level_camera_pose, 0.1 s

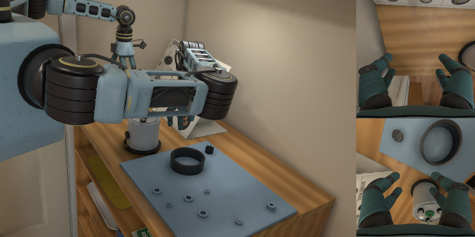R 59 456 928, -2 100 -1, -48 -1 -88, 61, tips 19 -39 131, 19 39 131, -19 39 131, -19 -38 131. L -170 417 1191, 0 100 -1, 52 -1 -85, 91, tips 18 53 131, 19 -54 131, -19 -53 131, -19 53 131. Base. Camera 577, 5 44 90, 99 -10 0
R515614482498600499452499412061t500500500i500500500m500500500r500500500 L457604548500600499552499415091t500500500i500500500m500500500r500500500 B500500500

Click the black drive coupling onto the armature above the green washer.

R530623482499600500466500406061t500501500 L457604548500600500552500415091
